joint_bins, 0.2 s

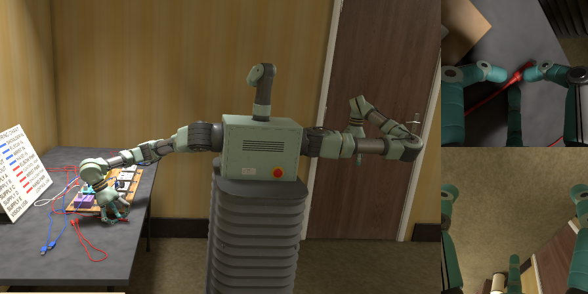R joints 97 100 -68 128 -133 149 150, 231 -475 273, 0 0 -100, 100 0 0, 142, tips 0 -82 147, 71 41 147, -71 41 147. L joints 63 32 114 100 -45 -130 -12, 93 523 6, -8 -50 -86, -13 -85 51, 23, tips 0 20 133, 17 -9 132, -16 -9 132. Torso joints 312. Base. Camera -1247 273 719, 96 -10 -27, -8 -99 7

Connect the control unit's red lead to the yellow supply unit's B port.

128 128 128 128 128 128 128 255 128 128 128 128 128 128 128 128 128 128 128 128 128 128 128 128 43 128 128 128 128 128 128 128 128 128 128 128 128 128
